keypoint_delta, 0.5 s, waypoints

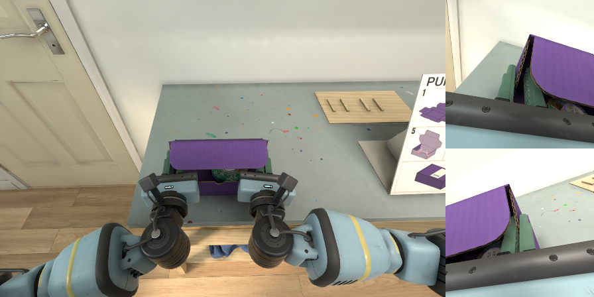R 96 415 331, 7 5 100, 99 7 -7, 2. L -115 417 329, -7 6 100, 100 -5 8, 15. Base. Head 0 50. Camera 524, 0 76 65, 100 0 0

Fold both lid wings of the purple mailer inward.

R499500502497503500506503499 L499496445506506500497505499
